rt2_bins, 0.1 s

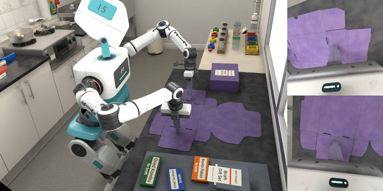R 476 -173 17, 2 21 -98, 100 -2 2, 0. L 483 134 17, 2 -24 -97, 2 97 -24, 0. Base. Camera 674 -1188 832, -29 81 -51, 95 29 -8

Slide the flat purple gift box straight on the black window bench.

0 128 128 128 128 128 129 254 127 128 129 128 128 128 255 128 128 128
